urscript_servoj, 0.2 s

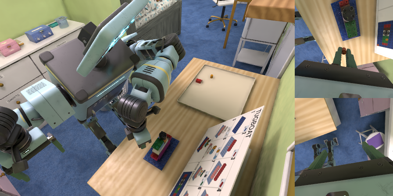R joints 48 102 25 131 125 -109 48, 301 -379 224, 0 0 -100, 0 -100 0, 110. L joints 150 -5 -100 79 -63 83 147, 464 -104 138, 0 -1 -100, 92 -40 0, 14. Torso joints 283. Base. Camera 742 -291 718, -52 47 -71, 75 66 -11
servoj([0.8324, 1.7715, 0.4291, 2.2904, 2.1808, -1.9003, 0.8456]) # right
rq_move(0) # right
servoj([2.6132, -0.0835, -1.7505, 1.3821, -1.1001, 1.4497, 2.5595]) # left
rq_move(221) # left
set_torso([0.283])
set_base([0.000, 0.000, 0.0000])

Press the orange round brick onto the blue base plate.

servoj([2.5766, -0.0813, -1.7819, 1.4133, -1.1326, 1.4043, 2.5768]) # left
rq_move(255) # left
